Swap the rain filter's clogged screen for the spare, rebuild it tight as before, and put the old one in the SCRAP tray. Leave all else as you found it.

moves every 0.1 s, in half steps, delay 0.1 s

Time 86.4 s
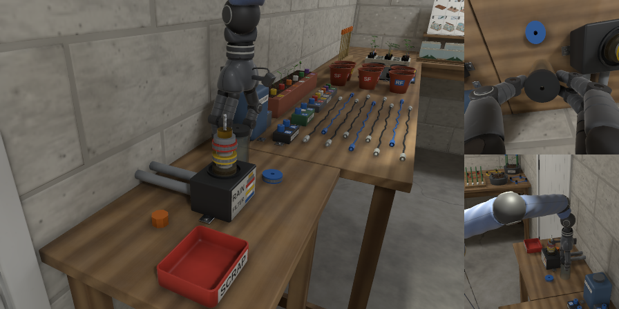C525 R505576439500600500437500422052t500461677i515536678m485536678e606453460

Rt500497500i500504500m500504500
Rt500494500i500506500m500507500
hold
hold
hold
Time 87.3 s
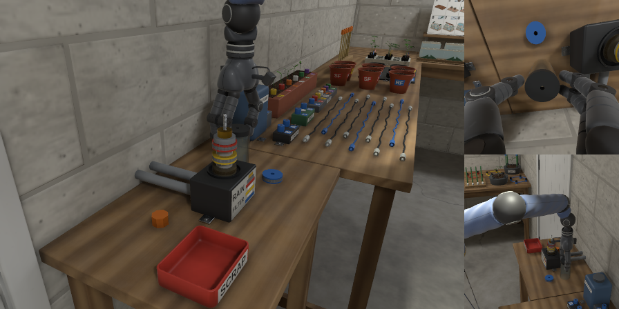C525 R505574439500600500438500422065t500455676i515542678m485543678e607451459

R501440495
R501446497
R499470498
R499492498e498496497
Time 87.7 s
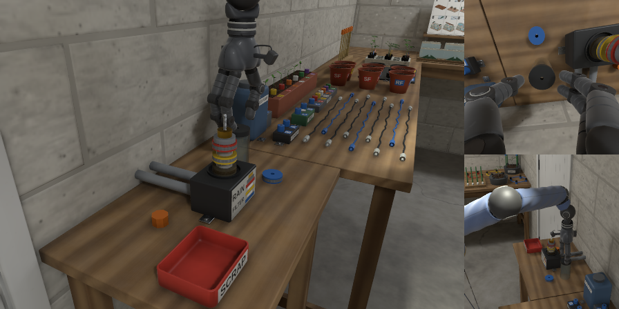C525 R505564439500600500438500422065t500455676i515542678m485543678e609447457

hold
hold
R499474482501518502500t500507500i500493500m500493500
R497452467499538503500t500512500i500489500m500488500
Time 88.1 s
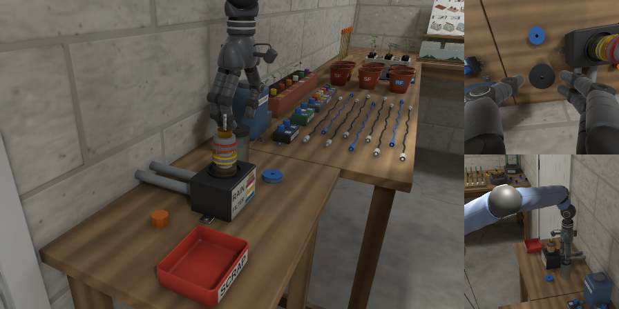C525 R505563438500600500434500425063t500456676i515541678m485542678e609446457

R492442447498550501500t500512500i500489500
R488446430498558501500t500503500i500499500m500499500e485470472
R485450420498562501500t500504499i500497500m500498500e482456457
R486454415498562501500t500503500m500497500e481470467
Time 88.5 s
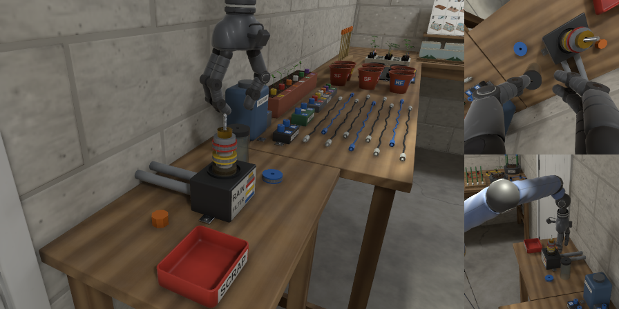C525 R502550422498600500407498464044t500467676i515533678m485534678e608439451

R486458415498562501500t500504500i500496500e477486477
R487462419498562501500i500496500m500496500e477472465
R486480422498560501500t500502500i500498500m500499500e475478466
R488502430499556503500t500507498i500495499m500495499e470502485
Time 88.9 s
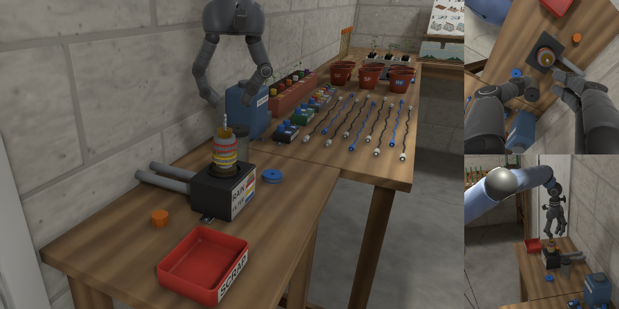C525 R499544407498600501400498504037t500470676i515529678m485530678e603433443

R493536457499548503500t500501500i500500501m500499500e471532510
R499558487498538501500t500505499i500497500m500496500e477544523
R500556500498522501500t500497501i500501501m500500501e486540523
R500538500499508503500
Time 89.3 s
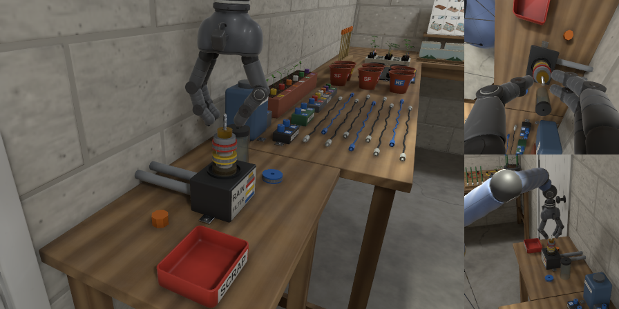C525 R498554402497600501405497532031t500474676i515527678m485527678e598439446

R501518495
Rm500501500
hold
hold
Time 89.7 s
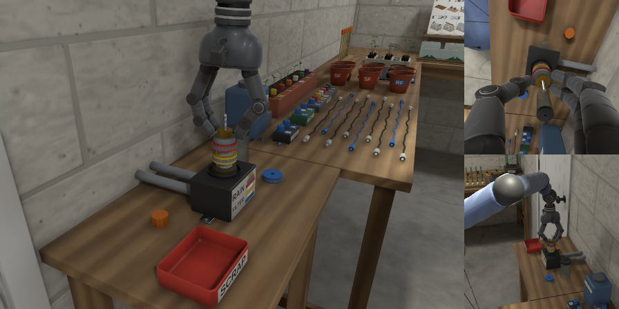C525 R498557402496600501405496532035t500471676i515528678m485528678e597441447

hold
hold
R502498499
hold
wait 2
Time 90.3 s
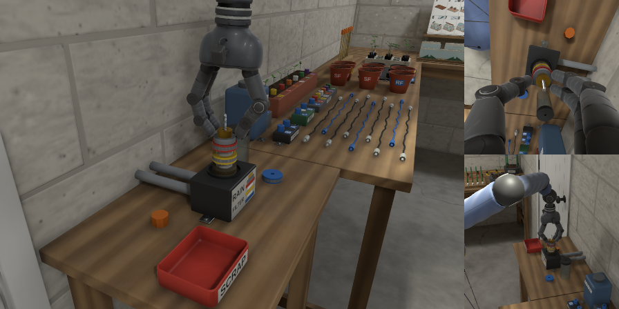C525 R498557402496600501405496532035t500471676i515528678m485528678e598441447

Rt500508500i500491500m500492500
Rt500511500i500488500m500488500
Rt500511500i500487500m500488500
Rt500502499i500498499m500498499
R501500497t500510495i500492495m500494496
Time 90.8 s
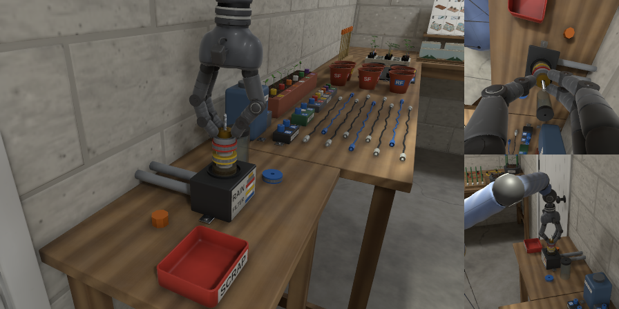C525 R498557402496600501405496532020t500478677i515520679m485520678e598441447

R501500497t500519491i500485493m500487494
R501498497502496499500t500517492
R499496498502486499500t500518492m500487495
R499496498500472500500t500520491i500483493m500485494
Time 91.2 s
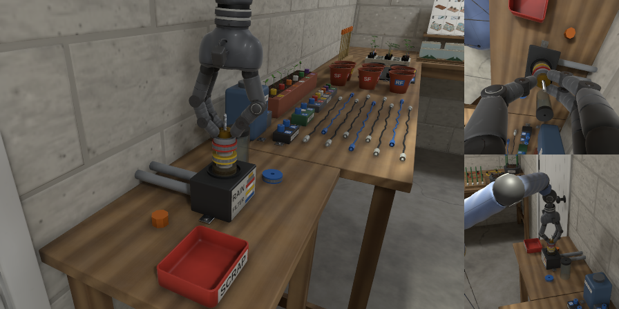C525 R498557402496600502404496528016t500480675i515519677m485519677e597441447

R500496500500456500500t500519492i500485494m500487495
R500496500500438500500t500520491i500485494m500486495e508486493
R500496500503418501500t500517492i500487495m500488495
R498496501503406501500t500520491i500484494m500485495e506480487
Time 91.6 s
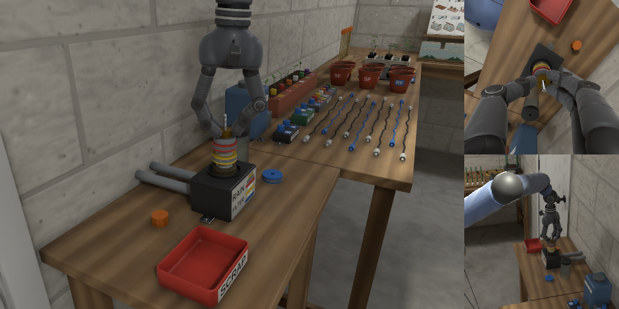C525 R498557403496600500402496483015t500481675i515518677m485518677e599438445

R498496501502402499500t500523489i500482493m500483493
R497496499502402499500e501478483
R497496499500402500500
R496496498502404499500e495476475
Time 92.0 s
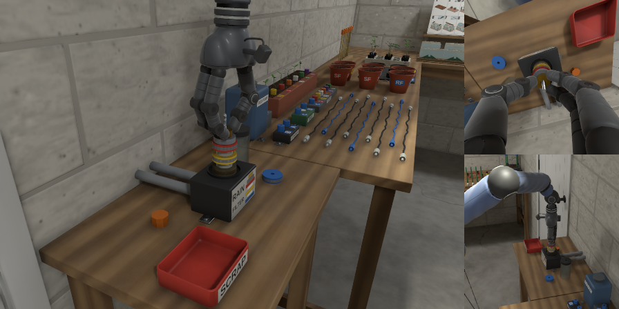C525 R498557403497600497439496421015t500481675i515518677m485518677e599433442

R496496498502404499500
R496496498502404499500e492472467
R498496497500402500500
R497496495503402501500e490470460
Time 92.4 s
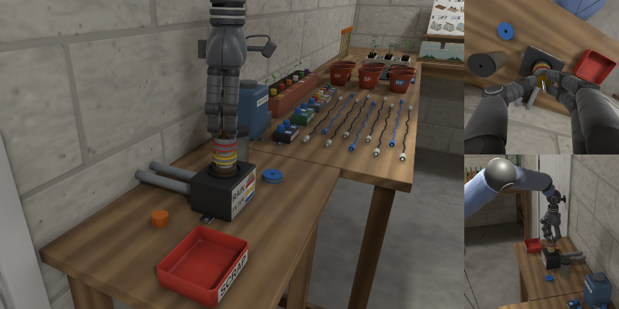C525 R498557403500600496507496400015t500481675i515518677m485518677e598427435

R497496495503402501500
R499496494502402499500e487470454
R500496496502400499500
R499496494502398499500e488468449
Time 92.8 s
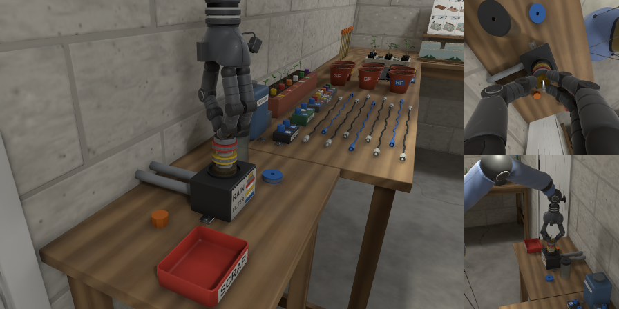C525 R497557403503600498572496431015t500481675i515518677m485518677e596420424

R499496494502398499500
R500496493502398499500e489470446
R501496495500396500500
R501496495500394500500e493470446
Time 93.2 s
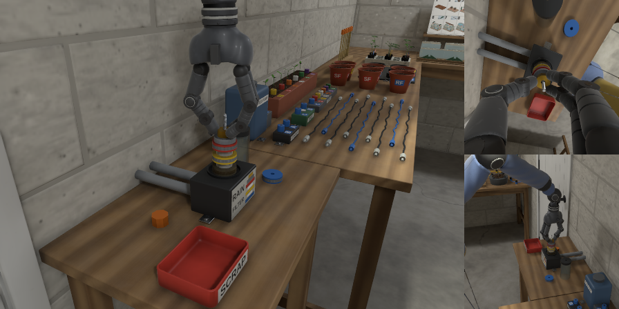C525 R497557403504600500600496502015t500481675i515518677m485518677e594413413

R501496495501394502500
R501496495503392501500
R502496496502394499500e494476443
R502496496502394499500
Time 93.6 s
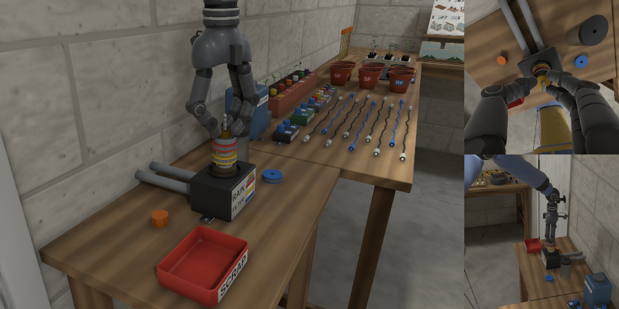C525 R497557402503600503568496573015t500481675i515518677m485518677e593407400

R502496496500394500500
R503496498500396500500
R503496498500398500500e501490474
R503496498503400501500e503496493
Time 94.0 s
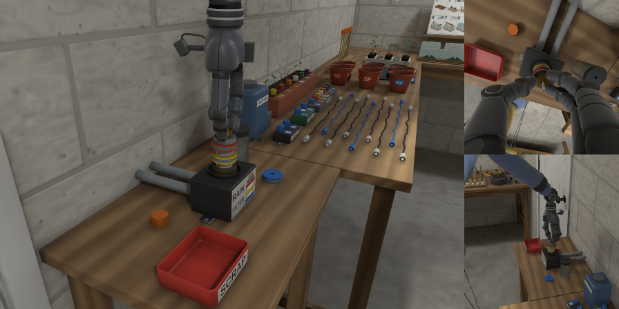C525 R498557402500600504487496599015t500481675i515518677m485518677e593403391

R502496499503402501500e505500509
R502496499502404499500e505502513
R502496499500428500500
R499496498500468500500
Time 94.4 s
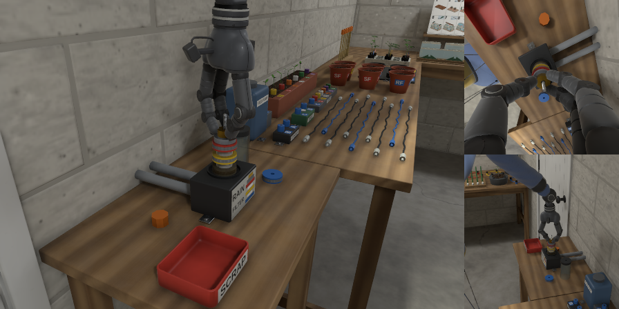C525 R498557402497600503436496577015t500481675i515518677m485518677e595402392

R499496498
hold
Ri500484493m500484494
R499496498500508500500t500511495i500492497m500492497e498510524
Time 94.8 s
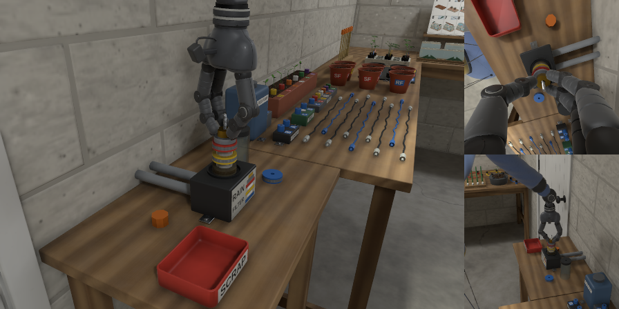C525 R498557402497600503433496574015t500481675i515518677m485518677e595402391

R499496498500518500500t500499500i500500501m500501500e500518547
R499496498500544500500t500498500i500501500m500501500e502528569
R498496497500578500500t500498500i500503500m500503500
R498498497500598500500t500497500i500504500m500503500
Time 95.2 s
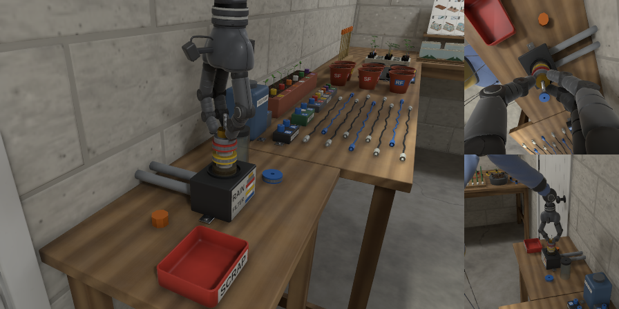C525 R498557402498600504461496592020t500477676i515519678m485520677e596407403

R497498495500604500500i500504500m500503500
R497498495500604500500
R498498497498604501500i500502500e490530541
R497498499498606501500i500502500m500502500
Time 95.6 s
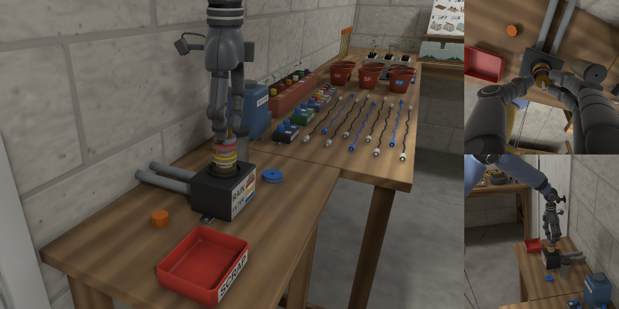C525 R497557402501600504538496593025t500475676i515523678m485523677e595412412

R499498498500606500500t500498500i500503500
R497498499500606500500t500498501m500503501
R497498499500604500500t500498501e494536541
R500498500500604500500
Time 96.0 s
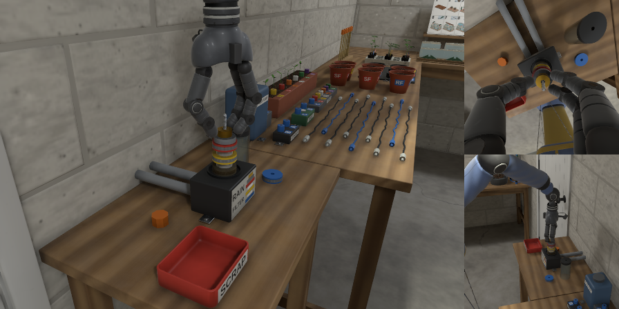C525 R497557402503600501593496537030t500473676i515526678m485525678e594420422

R500498500500604500500t500499500
R500500500500602500500m500501500e499536545
R501498502500602500500
R502496499500602500500
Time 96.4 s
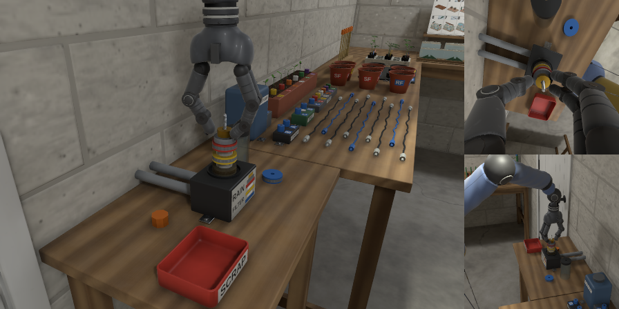C525 R497557403503600499592496462031t500472676i515526678m485526678e595427432

R502498499498600501500e504538542
R502498499498598501500
R503498498500598500500
R503498498500598500500e503534533
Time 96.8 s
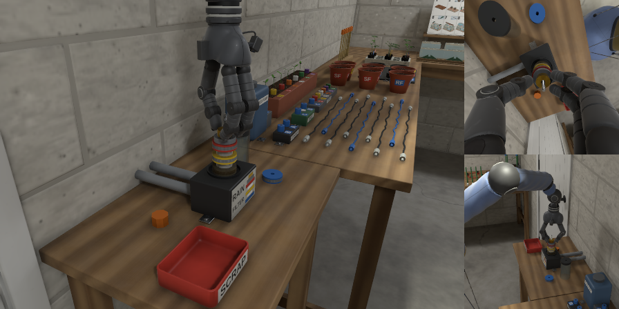C525 R497557403501600497541497409032t500472676i515526678m485527678e596435441

R502500496500596500500
R502498496498596501500e504532530
R504498495498596501500
R503496498500596500500e503530524
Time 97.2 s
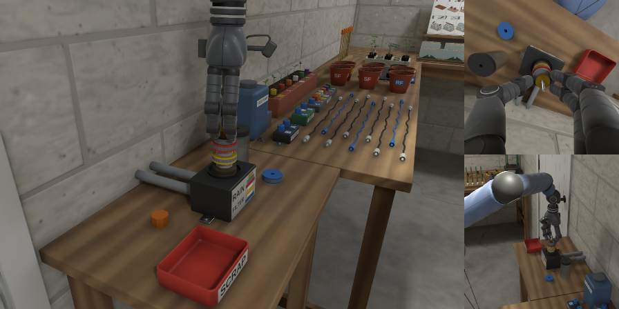C525 R498557403498600497471496404032t500472676i515526678m485527678e598441447

R502500496497596499500
R501498495498598501500e497526518
R501498495500598500500
R501496495500596500500e493522511
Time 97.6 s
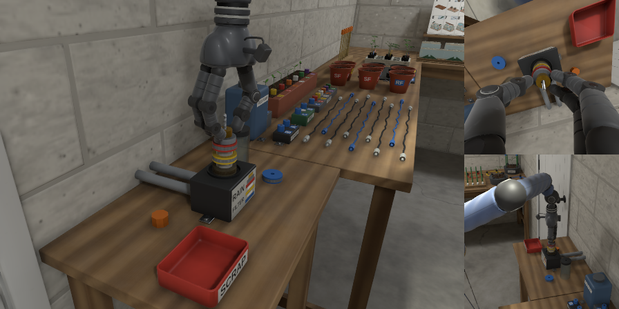C525 R498557403496600498414496449032t500472676i515526678m485527678e598446451

R501498495498596501500
R500498493498596501500e492522510
R501500495500596500500
R499498494500576500500
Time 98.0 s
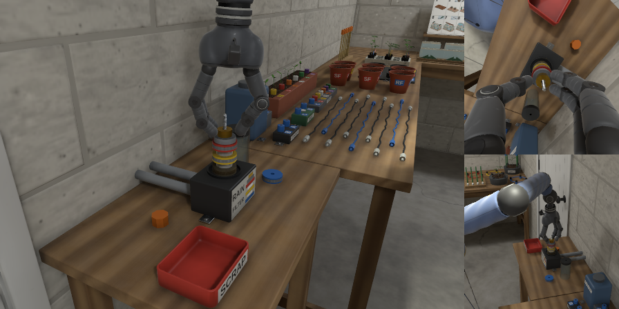C525 R498557402496600501402496518032t500472676i515526678m485527678e596450453

R500498496500536500500
hold
hold
R501496497500498500500t500503500i500497500m500496500e503488493
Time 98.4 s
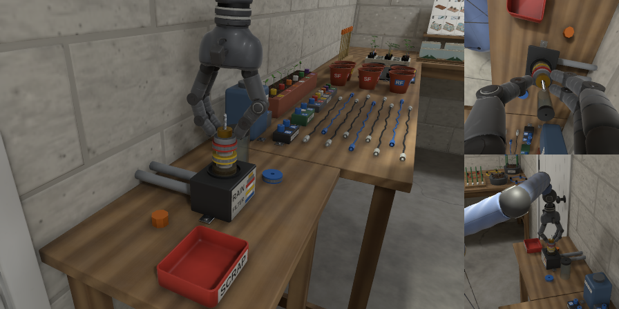C525 R498557402496600502406496534032t500472676i515526678m485527678e595452453

R499498498500494500500t500511500i500489500m500488500e504478488
R501498497500488500500t500511500e505472485
R501498497500476500500t500501500i500499500m500499500
R501496497500448500500t500502498i500499499m500499498e508486493
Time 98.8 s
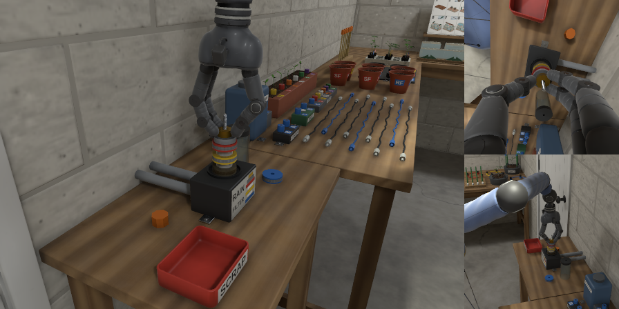C525 R498557402496600501403496524018t500479677i515520678m485519679e597446450

R500498500502420499500t500506497i500496498m500495497
R500496500503406501500t500508497i500495498e507482491
R499496498500402500500t500508497i500494498m500494498
R500496500500404500500e504482488
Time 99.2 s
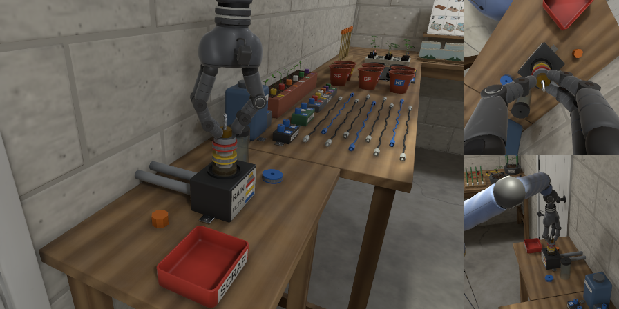C525 R498557403496600498413496452017t500480676i515519677m485519677e598442448

R497496499502410499500t500508497i500494498m500493498
R499496498502416499500e496494493
R497496499500414500500m500494498
R497496499500408500500
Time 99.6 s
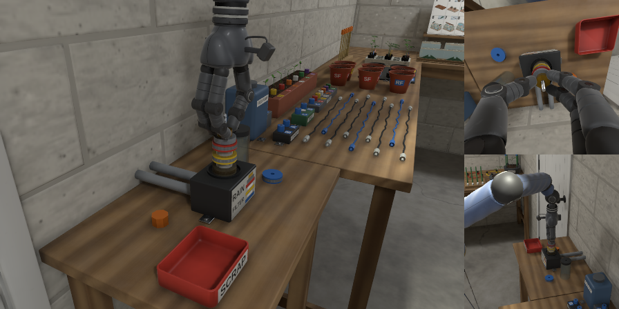C525 R498557403498600496452496412017t500479676i515519677m485519677e598439446

R499496498503404501500e493478476
R498496497503404501500
R498496497502404499500e490472468
R498496497502404499500
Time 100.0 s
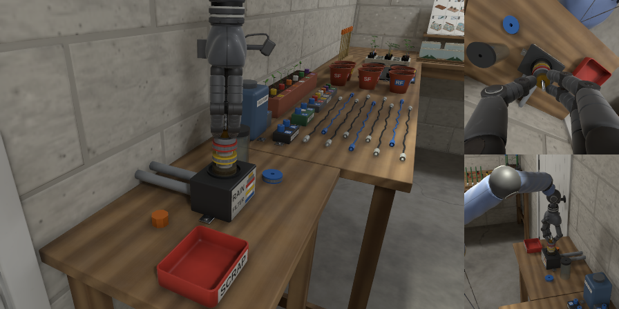C525 R497557403501600496522496403017t500480676i515519677m485519677e597433440

R497496495502404499500e489470462
R498496497500402500500
R500496496500402500500e490470460
R500496496503400501500
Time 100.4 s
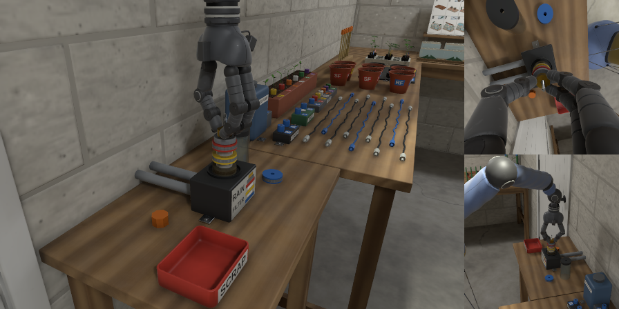C525 R497557403503600497582496443017t500480676i515519677m485519677e595426431

R499496494503400501500
R499496494502400499500e491470454
R500496496502398499500
R501496495502396499500e495468452
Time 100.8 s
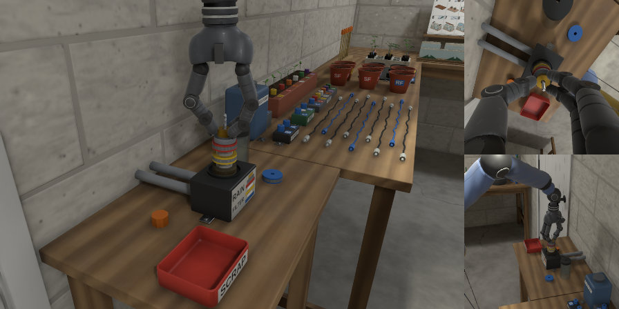C525 R497557402504600501599496515017t500480676i515519677m485519677e594419421

R501496495500394500500
R501498495500394500500e497470453
R501496495500394500500
R501496495502394499500
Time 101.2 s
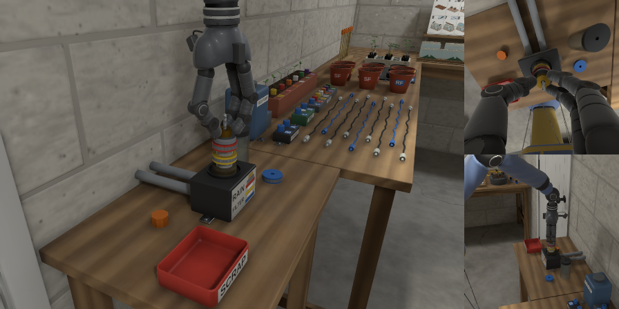C525 R497557402503600503559496581017t500480676i515519677m485519677e594411410

R502498496503394501500
R502496496501394502500e505476457
R503496498500394500500
R503496498502396499500
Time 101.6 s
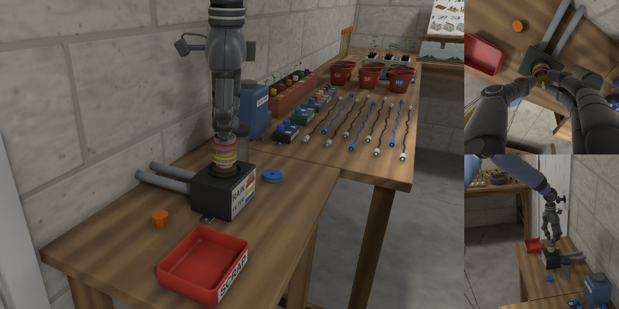C525 R498557402499600504483496598017t500480676i515519677m485519677e595406400

R502498499502396499500
R502496499500422500500
R501496497500464500500
hold
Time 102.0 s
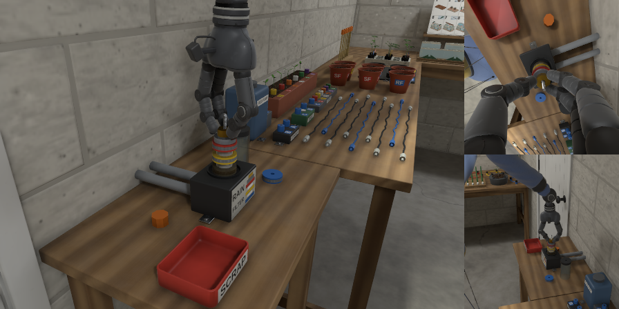C525 R498557402497600503434496575017t500480676i515519677m485519677e596403395

hold
hold
R500498496500502500500t500507498
R500498496500512500500t500503499i500497499m500497499e498510520
R498498497500526500500t500499500i500501500m500501500e500522551
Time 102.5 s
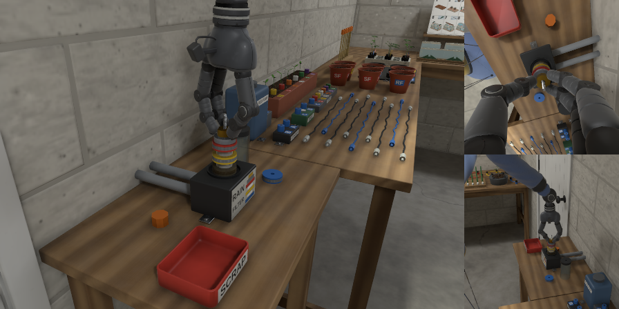C525 R498557402497600503435496576017t500480676i515519677m485519677e596404396

R498498497500558500500t500498500i500502500m500501500e502550604
R498498497498586501500t500497500i500503500m500502500e498560610
R499498498498602501500t500496500i500504500m500503500
R498498497500606500500i500504500
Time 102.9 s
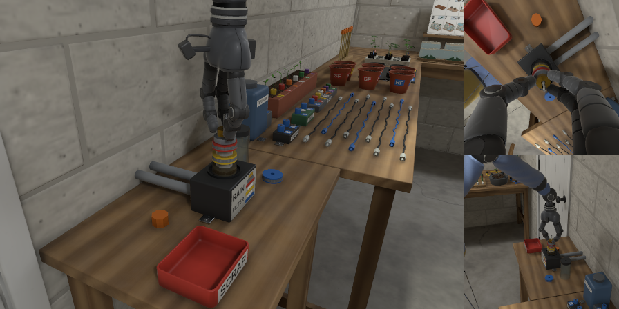C525 R498557402499600504488496599024t500476676i515522677m485522678e597413415

R497498495500606500500t500498500
R496498498500604500500t500498500i500503500m500502500
R497498499500604500500m500502500e487534536
R499498498500606500500m500502500
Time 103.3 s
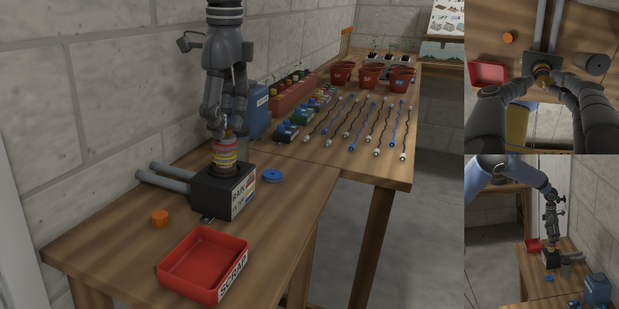C525 R497557402502600504554496584029t500474676i515525677m485525678e594420423

R497498499500606500500t500499500
R498498501498604501500t500499501e494538536
R500500500498602501500i500501501
R502498499500600500500
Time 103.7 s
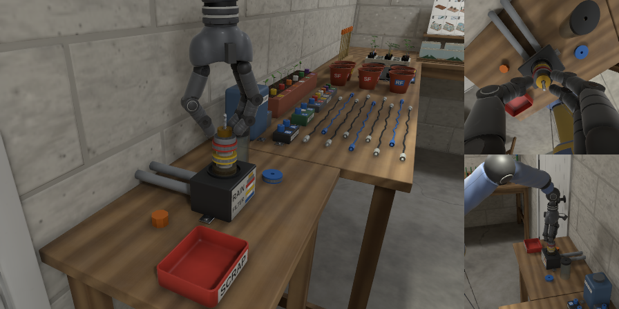C525 R497557403503600501598497520031t500472676i515526678m485526678e594428432

R500498500500600500500e497538537
R500498500500600500500
R502498499498598501500e501536537
R502498499498596501500
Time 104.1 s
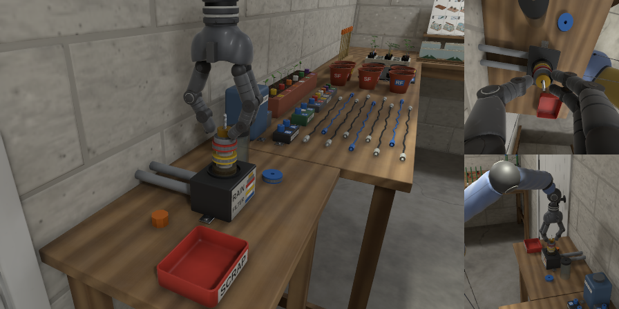C525 R497557403503600498585497448032t500472677i515527678m485526678e595435440

R503498498500590500500e503528528
R502498499500584500500e505516516
R502496499500584500500
R502496496498590501500e505526525
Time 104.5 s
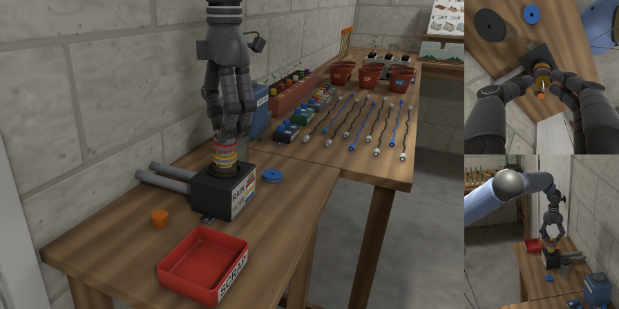C525 R497557403501600497534497406032t500472677i515527678m485526678e596439445

R502500496498596501500
R503500498498596501500
R503498498498596501500e502530522
R504498495500596500500
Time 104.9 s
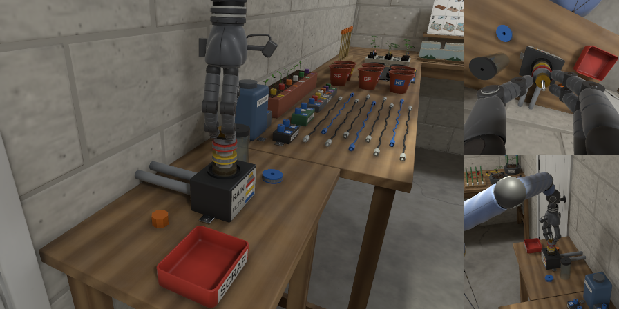C525 R498557403498600497464496407032t500472677i515527678m485526678e598446450

R502496492500594500500e498524515
R501498495498592501500
R501498495498592501500e496522512
R502500496500594500500
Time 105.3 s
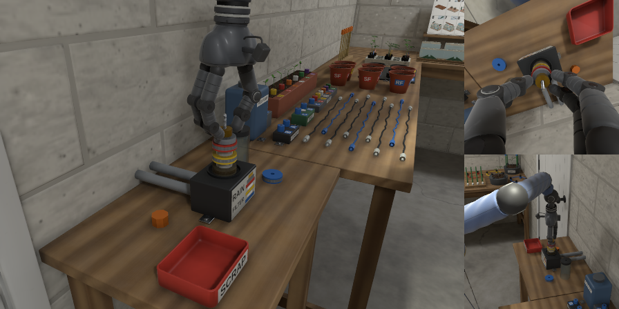C525 R498557403496600498412496452032t500472677i515527678m485526678e597450453

R500498493500594500500e490520506
R499498494498594501500
R499496494498588501500e490516503
R501498497500552500500
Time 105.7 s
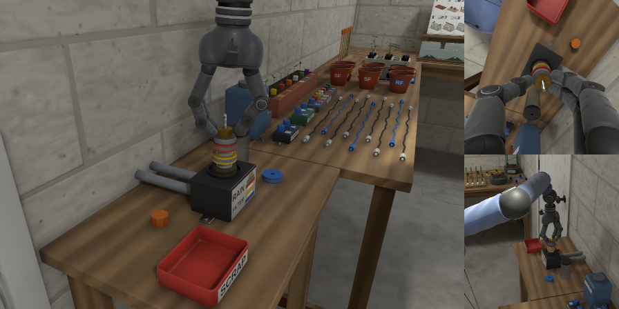C525 R498557402496600501402495520032t500472677i515527678m485526678e595454454

R501498497500518500500
hold
R501498497
R501498497500498500500t500506500i500494500m500495500
